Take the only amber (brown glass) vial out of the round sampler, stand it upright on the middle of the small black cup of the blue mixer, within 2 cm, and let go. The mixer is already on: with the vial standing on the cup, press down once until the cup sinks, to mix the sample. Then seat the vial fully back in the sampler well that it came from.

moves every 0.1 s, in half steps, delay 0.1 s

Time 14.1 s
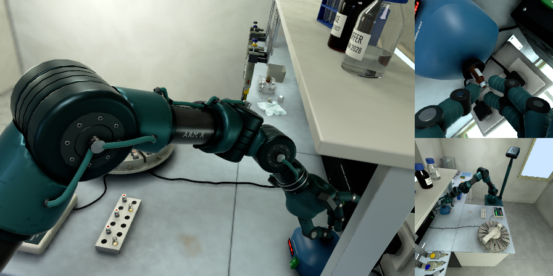C534 R586625363568573495561448560007t500486644i535582643m512514647r488508645l465582643

Rt500496500i500513492m500503500r500507501l500513492
Ri500511492l500511492
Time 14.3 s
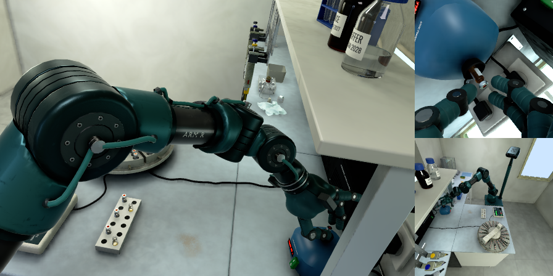C534 R586625363568573495561448560015t500482644i535590638m512517646r488514646l465590638

Ri500509493l500509493
Ri500507495r500501500l500507495
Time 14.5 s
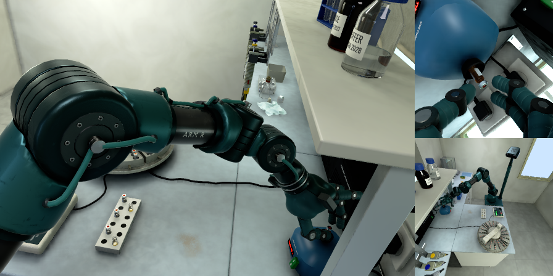C534 R586625363568573495561448560017t500481644i535596634m512517646r488516646l465596634

hold
Ri500502498l500502498
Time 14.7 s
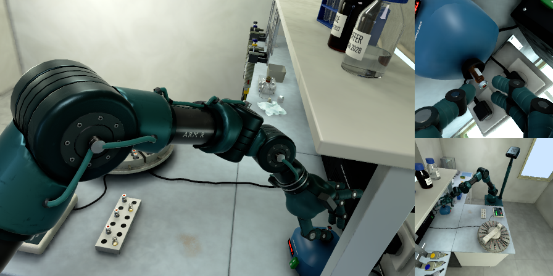C534 R586625363568573495561448560018t500481644i535602630m512517646r488516646l465602630

hold
R498498500500498502500
R496496501498496502500
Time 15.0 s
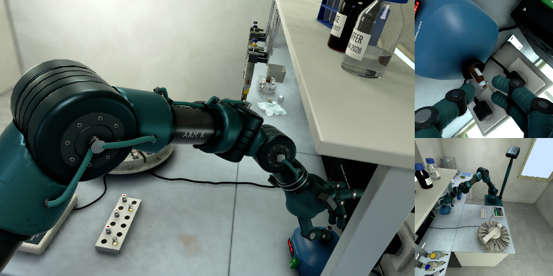C534 R586625363568573495561448560018t500481644i535602630m512517646r488517646l465602630

R494496501495496503500
R492496500495496503500
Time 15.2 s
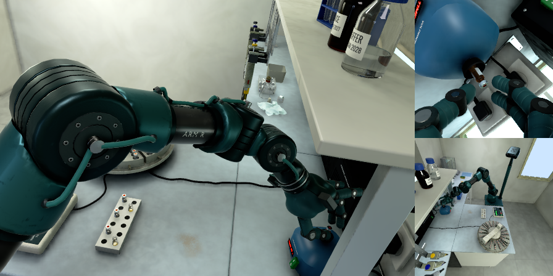C534 R585624363568574495560449562018t500481644i535602629m512517646r488517646l465602629

R492496498495494503500
R492498500495494503500
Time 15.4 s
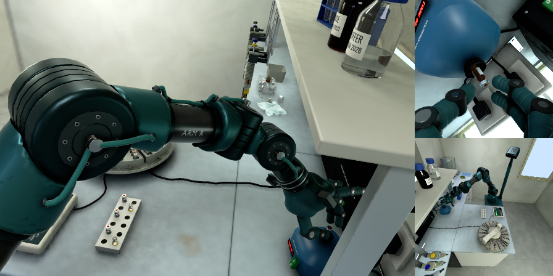C534 R585624363567574495560450563018t500481644i535602629m512517646r488517646l465602629

R492500500495494503500
R492500500495494503500
